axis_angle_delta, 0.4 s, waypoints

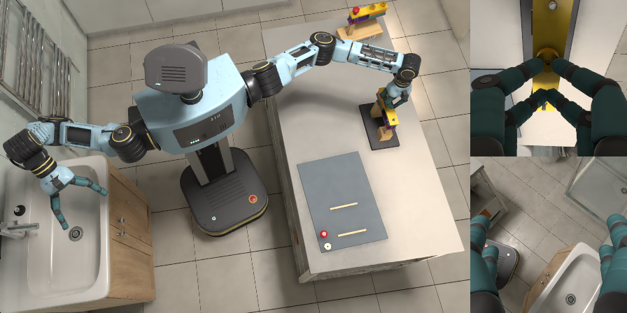R 219 -407 1356, 66 16 -73, 34 -93 10, 112, tips 19 -66 131, 19 66 131, -19 66 131, -19 -66 131. L 220 714 980, 8 -2 -100, 25 97 0, 7, tips 19 10 131, 19 -13 131, -19 -7 130, -19 4 131. Base. Camera 668 -76 2379, -35 10 -93, 44 90 -7

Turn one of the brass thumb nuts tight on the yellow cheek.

right position: 0.0 0.0 0.0; rotation: 0.38 0.92 -0.03 0.1
left position: 0.0 0.4 -0.2; rotation: -0.01 -0.01 1.00 9.9; gripper: 0.5; thumb: 0.0 0.3 0.0; index: 0.0 0.0 -0.1; middle: 0.0 -0.5 0.0; ring: 0.0 0.8 0.0
base: 0.0 0.0 0.0
